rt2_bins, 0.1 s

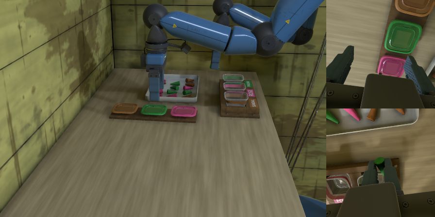R 424 -141 90, 9 0 -100, 6 -100 1, 16. L 600 215 106, 0 0 -100, 0 -100 0, 94. Base. Camera 444 1363 520, 11 -92 -38, -99 -12 -1

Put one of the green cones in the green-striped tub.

0 112 133 125 128 126 125 215 128 128 128 128 128 128 0 128 128 128
